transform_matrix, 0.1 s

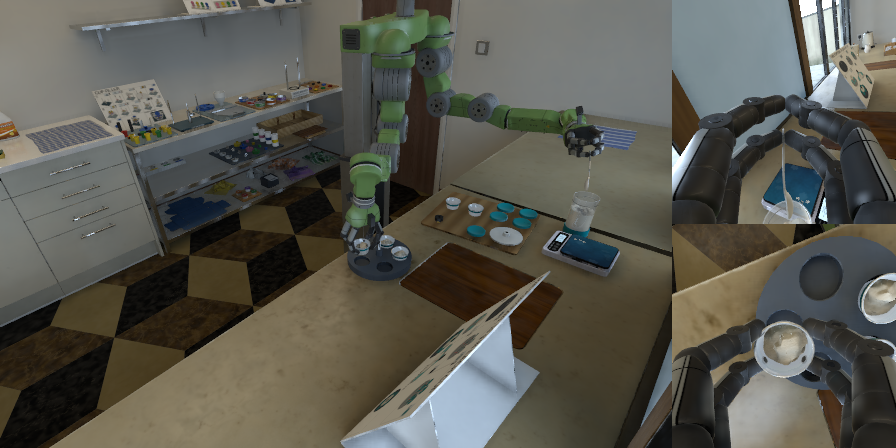R 176 -595 84, -9 5 -99, 52 86 0, 30, tips 18 -23 146, 18 23 146, -18 24 146, -18 -24 146. L 679 -108 294, 28 -96 3, -92 -28 -26, 0, tips 18 7 146, 18 -6 145, -18 -7 146, -18 7 146. Base. Camera 630 -1421 759, -46 71 -54, 85 52 -5
right matrix: -0.851 0.518 -0.087 0.176 0.516 0.855 0.050 -0.595 0.101 -0.003 -0.995 0.084; gripper: 0.030; thumb: 0.018 -0.023 0.146; index: 0.018 0.023 0.146; middle: -0.018 0.024 0.146; ring: -0.018 -0.024 0.146
left matrix: -0.259 -0.924 0.280 0.679 -0.045 -0.278 -0.960 -0.108 0.965 -0.261 0.031 0.294; gripper: 0.000; thumb: 0.018 0.007 0.146; index: 0.018 -0.006 0.145; middle: -0.018 -0.007 0.146; ring: -0.018 0.007 0.146
base: 0.000 0.000 0.000

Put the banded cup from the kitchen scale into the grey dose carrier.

right matrix: -0.851 0.518 -0.087 0.176 0.515 0.855 0.050 -0.596 0.101 -0.002 -0.995 0.078; gripper: 0.016; thumb: 0.018 -0.018 0.145; index: 0.018 0.015 0.144; middle: -0.018 0.016 0.144; ring: -0.018 -0.015 0.144
left matrix: -0.259 -0.924 0.279 0.679 -0.044 -0.278 -0.960 -0.108 0.965 -0.261 0.032 0.295; thumb: 0.018 0.006 0.145; index: 0.018 -0.003 0.144; middle: -0.018 -0.003 0.144; ring: -0.018 0.003 0.145
